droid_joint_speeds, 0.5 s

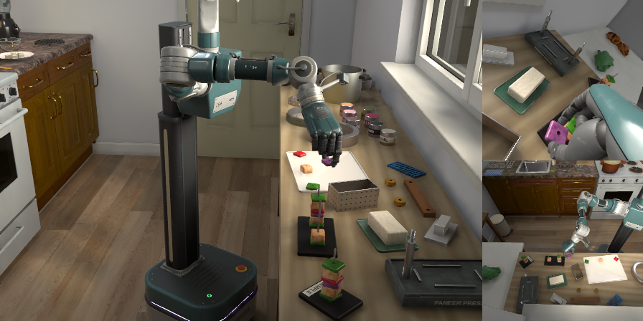R joints 124 48 -121 81 80 -69 71, 667 -321 1017, 6 9 -99, 80 -60 0, 15, tips 15 25 125, 15 65 125, 7 45 63, -10 43 56, -22 42 51. Torso joints 586. Base. Camera 1142 -1424 1500, -51 77 -38, 83 56 1

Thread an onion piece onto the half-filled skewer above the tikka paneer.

[-0.23, -0.21, 0.00, -0.94, 0.04, -0.10, -0.04, 1.00, 0.000, 0.000, 0.000, 0.000, 0.000, 0.000, 0.000, 0.000, 0.000, 0.000, 0.000, 0.000, 0.000, 0.000, 0.000, 0.001, 0.000, 0.000, 0.000]
